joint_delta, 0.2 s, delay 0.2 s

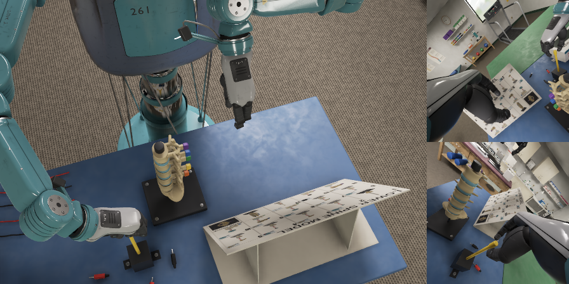R joints 93 30 -106 48 140 -62 -77, 593 -203 229, 1 4 -100, 18 98 4, 15, tips 15 26 125, 15 67 125, 6 44 74. L joints 97 28 -77 114 61 -97 81, 470 66 381, 1 -2 -100, -100 1 -1, 23, tips 15 -21 125, 15 -73 125, 6 -43 74. Torso joints 392. Base. Camera 921 -142 1151, -45 17 -87, 32 95 1

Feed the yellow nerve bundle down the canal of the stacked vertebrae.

R500500500500500500500501t500500500i501500501 L499535510508510505473499t501500500i500500500m500500500 B500500500
